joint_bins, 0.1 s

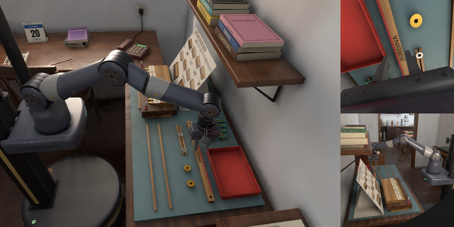R joints 19 69 32 0 79 -109, 679 -210 88, -1 0 -100, -100 -1 1, 37. Torso joints 475. Base. Camera 444 -788 830, 12 72 -68, 99 -13 4

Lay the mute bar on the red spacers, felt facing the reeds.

128 130 130 128 124 128 75 128 128 128 128
